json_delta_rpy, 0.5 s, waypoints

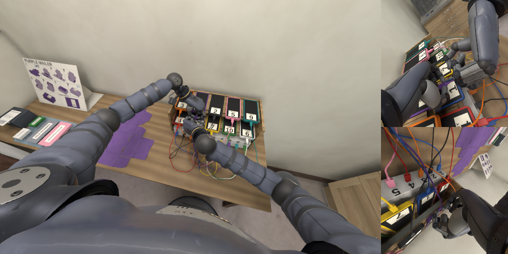R 512 81 187, 96 -12 -26, 0 91 -42, 6, tips 17 31 107, 18 62 108, 6 44 74, -10 40 66, -21 39 60. L 543 90 161, -7 -2 -100, -3 100 -2, 1, tips 16 -35 106, 19 -57 109, 6 -45 63, -10 -43 56, -22 -42 51. Base. Head 14 55. Camera 120 17 691, 56 14 -82, 24 -97 0

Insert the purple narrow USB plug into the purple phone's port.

{"right": {"position": {"x": 5.9, "y": 2.0, "z": -0.7}, "thumb": {"thumb_x": -0.4, "thumb_y": -0.6, "thumb_z": 0.1}, "index": {"index_x": 0.0, "index_y": 0.0, "index_z": -0.2}, "middle": {"middle_x": -0.1, "middle_y": 0.1, "middle_z": 0.2}, "ring": {"ring_x": 0.0, "ring_y": -0.2, "ring_z": 0.7}, "little": {"little_x": 0.2, "little_y": 0.1, "little_z": 0.1}}, "left": {"position": {"x": 10.8, "y": -1.7, "z": 0.0}, "rotation": {"roll": -0.9, "pitch": -0.2, "yaw": 0.9}, "grip": 0.00, "thumb": {"thumb_x": 3.7, "thumb_y": -21.0, "thumb_z": -13.4}, "index": {"index_x": 4.4, "index_y": 20.1, "index_z": -14.6}, "middle": {"middle_x": 0.0, "middle_y": 0.0, "middle_z": -0.1}, "ring": {"ring_x": -0.1, "ring_y": -0.2, "ring_z": -0.3}, "little": {"little_x": -0.3, "little_y": -0.1, "little_z": 0.5}}, "head": {"pan": 0.1, "tilt": 0.0}}
